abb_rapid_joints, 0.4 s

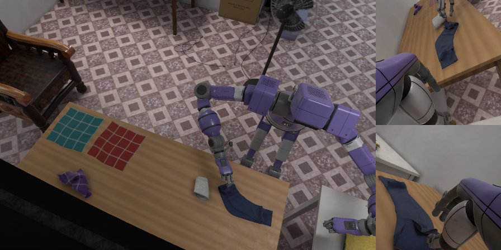R joints 48 78 -45 125 45 -9 22, 469 -187 877, 38 32 -87, 66 57 50, 31, tips 15 24 124, 24 70 125, 6 70 125, -10 40 66. L joints 78 58 -25 88 99 -95 -54, 501 317 972, 1 0 -100, -26 97 0, 24, tips 15 -19 124, 15 -74 125, 7 -43 74, -10 -40 66. Torso joints 387. Base. Camera 964 -211 2184, -47 -21 -86, -43 90 1
T_ROB_R: MoveAbsJ [48.0,78.4,-44.9,124.8,44.8,-9.4,21.5], vmax, fine, tool0;
T_ROB_R: g_MoveTo 31.2;
T_ROB_R: Set_thumb [15.0,23.8,124.1];
T_ROB_R: Set_index [23.7,70.0,125.3];
T_ROB_R: Set_middle [6.1,69.9,125.3];
T_ROB_R: Set_ring [-10.0,40.4,66.1];
T_ROB_L: MoveAbsJ [78.3,58.3,-25.0,87.9,98.6,-95.2,-53.8], vmax, fine, tool0;
T_ROB_L: g_MoveTo 24.2;
T_ROB_L: Set_thumb [14.9,-19.3,124.2];
T_ROB_L: Set_index [15.0,-73.9,125.4];
T_ROB_L: Set_middle [6.6,-43.1,74.3];
T_ROB_L: Set_ring [-10.0,-40.0,65.8];
Set_torso [386.9];
Set_base [0.0,0.0,0.0];

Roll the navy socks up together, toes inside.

T_ROB_R: MoveAbsJ [42.8,77.3,-42.2,122.8,41.3,-5.3,22.5], vmax, fine, tool0;
T_ROB_R: g_MoveTo 47.8;
T_ROB_R: Set_thumb [15.0,15.1,124.1];
T_ROB_R: Set_index [23.7,77.9,125.3];
T_ROB_R: Set_middle [6.1,78.2,125.3];
T_ROB_R: Set_ring [-10.0,39.9,65.8];
T_ROB_L: g_MoveTo 23.9;
T_ROB_L: Set_thumb [14.7,-19.1,124.0];
T_ROB_L: Set_index [14.9,-73.6,125.4];
T_ROB_L: Set_middle [6.5,-43.2,74.5];
T_ROB_L: Set_ring [-10.0,-40.0,65.9];
Set_base [0.0,-0.1,0.0];
